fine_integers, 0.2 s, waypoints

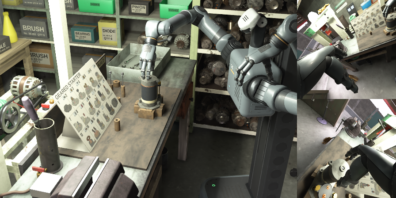R 537 -96 1039, 3 -1 -100, 40 92 1, 82, tips 16 -3 124, 28 96 125, 6 96 125, -13 41 66. L 208 422 1249, 0 1 -100, -100 0 0, 96, tips 17 13 122, 29 -106 123, 6 -107 125, -18 -107 121. Base. Camera 675 1584 1848, -7 -87 -49, -100 8 -1
53663,-9574,103872,6361,30438,12,8224,1632,-275,12354,2806,9579,12477,560,9619,12463,-1316,4059,6567,20770,42169,124926,-22205,22198,123,9600,1692,1267,12195,2906,-10600,12348,560,-10692,12459,-1799,-10700,12100,0,0,0

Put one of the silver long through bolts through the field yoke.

53646,-9577,103880,6365,30454,3,8235,1645,-274,12358,2780,9602,12473,560,9640,12463,-1317,4061,6641,20763,42169,124915,-22203,22199,118,9600,1692,1266,12196,2906,-10599,12349,560,-10691,12459,-1799,-10700,12100,-3,0,0
